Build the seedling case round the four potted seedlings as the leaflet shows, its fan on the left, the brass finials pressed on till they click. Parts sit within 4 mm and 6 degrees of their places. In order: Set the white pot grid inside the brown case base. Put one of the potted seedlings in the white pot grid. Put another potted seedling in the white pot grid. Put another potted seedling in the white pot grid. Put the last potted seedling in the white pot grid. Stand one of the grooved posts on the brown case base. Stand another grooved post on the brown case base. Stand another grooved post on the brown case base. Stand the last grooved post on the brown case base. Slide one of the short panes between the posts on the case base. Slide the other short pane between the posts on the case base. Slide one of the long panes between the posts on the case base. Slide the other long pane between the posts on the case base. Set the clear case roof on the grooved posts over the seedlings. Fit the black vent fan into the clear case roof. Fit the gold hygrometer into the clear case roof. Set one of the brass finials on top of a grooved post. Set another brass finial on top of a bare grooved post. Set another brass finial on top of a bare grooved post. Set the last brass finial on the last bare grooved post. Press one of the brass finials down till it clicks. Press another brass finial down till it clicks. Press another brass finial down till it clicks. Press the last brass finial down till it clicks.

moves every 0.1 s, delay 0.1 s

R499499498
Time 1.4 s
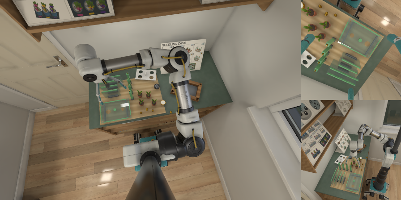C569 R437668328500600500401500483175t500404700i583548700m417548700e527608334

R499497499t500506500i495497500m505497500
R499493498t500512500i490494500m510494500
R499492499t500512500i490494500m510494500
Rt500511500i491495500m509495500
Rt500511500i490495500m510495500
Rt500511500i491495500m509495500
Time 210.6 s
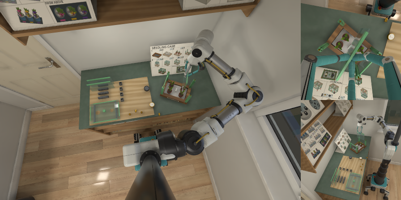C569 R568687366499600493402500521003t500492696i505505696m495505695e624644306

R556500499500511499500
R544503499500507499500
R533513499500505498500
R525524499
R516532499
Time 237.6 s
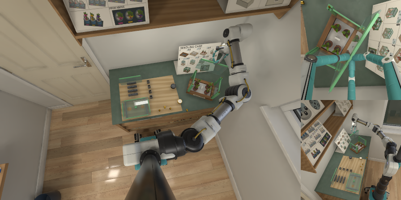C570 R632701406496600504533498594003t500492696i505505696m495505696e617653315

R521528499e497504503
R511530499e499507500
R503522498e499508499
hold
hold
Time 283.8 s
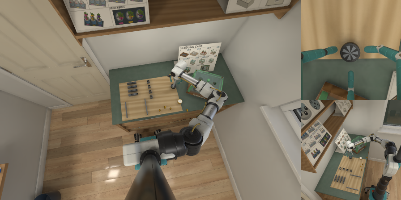C570 R559774395500600499536501593070t500459699i536520699m465520699e607684319

hold
hold
hold
hold
R500499500
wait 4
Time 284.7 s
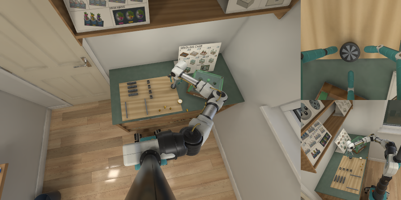C570 R560774396500600500536500593070t500459699i536520699m465520699e607685319

R498509497
R498519496501500500500
R498525496
R499523497
R499515498
R499508498
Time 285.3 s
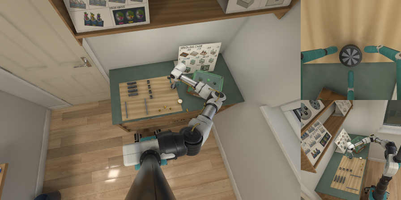C570 R559782395500600500536500593070t500459699i536520699m465520699e606688318

hold
hold
hold
hold
Rt500505500i495498500m505497500
Rt500511500i490495500m510494500
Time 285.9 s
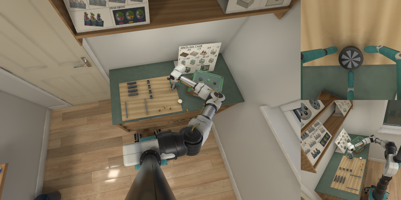C570 R559784395500600500536500593069t500459699i536520699m465520699e606688318

Rt500506500i495497500m505497500
Rt500505499i494496499m506497499
Rt500508498i489493497m511494497
Rt500511497i485492496m515492496
Rt500510498
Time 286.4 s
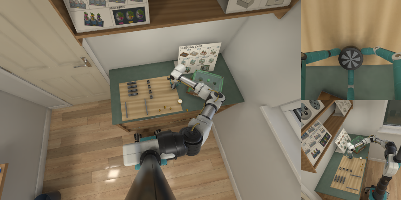C570 R559784395500600500536500593051t500468699i528516699m473516699e606688318

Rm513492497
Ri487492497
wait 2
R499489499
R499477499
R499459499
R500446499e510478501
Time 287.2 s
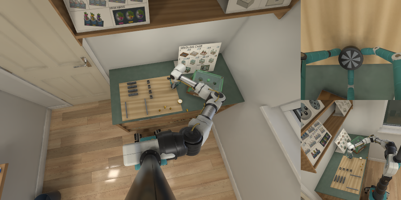C570 R559781395500600500536500593051t500468698i528516699m473516699e606688318

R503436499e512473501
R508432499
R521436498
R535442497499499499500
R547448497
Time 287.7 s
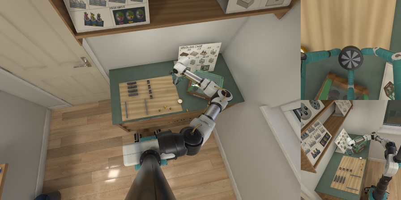C570 R563756395500600501536499593051t500468698i528516699m473516699e613676316

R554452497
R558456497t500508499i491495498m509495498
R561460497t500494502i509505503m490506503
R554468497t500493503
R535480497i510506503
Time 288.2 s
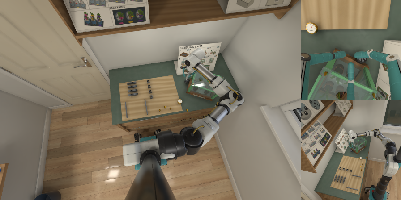C569 R583739395501600500535500594024t500479697i515509696m485508696e620669310

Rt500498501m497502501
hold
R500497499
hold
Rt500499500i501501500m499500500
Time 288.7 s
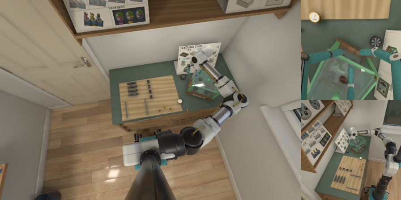C570 R592735394501600500535500594045t500471700i525514699m475515699e622667308

R498500507t500493500i506503500m495503500
R496502519t500488500i511506500m490506500
R494509536m491506500
R493518550t500494500
R493530555
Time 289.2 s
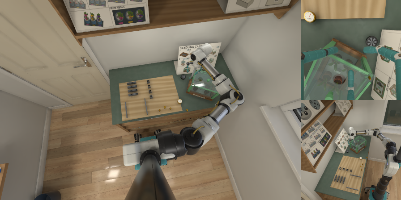C569 R591737404500600499535500594068t500459700i535520699m465520699e615669316

R493541554m499500500
R494549547501500500500
R494555539
R496560527
R497565515e458522518
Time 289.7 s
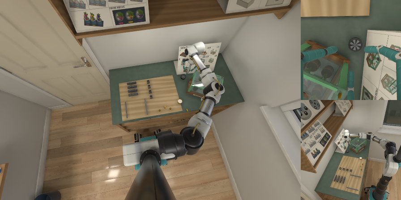C570 R589757423499600499535502594069t500459700i535520699m465520699e595677331

R499561505502501499500
R500551499
R500533498
R500518497
hold
